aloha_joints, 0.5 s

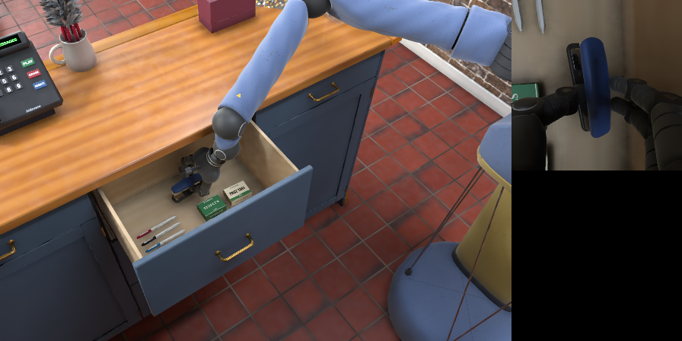R joints 97 59 -123 87 -60 -26 -150, 835 -687 68, 29 -42 -86, -10 -91 41, 25, tips 0 -22 176, 15 24 178, -15 29 178. Torso joints 694. Camera 1201 219 1339, -35 -51 -78, -83 55 1
[1.695, 1.032, -2.147, 1.526, -1.039, -0.457, -2.619, 0.17, 0.000, -0.022, 0.176, 0.015, 0.024, 0.178, -0.015, 0.029, 0.178, 0.694]

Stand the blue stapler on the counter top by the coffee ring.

[1.723, 1.037, -2.140, 1.555, -1.082, -0.457, -2.595, 0.07, 0.000, -0.007, 0.170, 0.015, 0.011, 0.174, -0.015, 0.017, 0.174, 0.692]
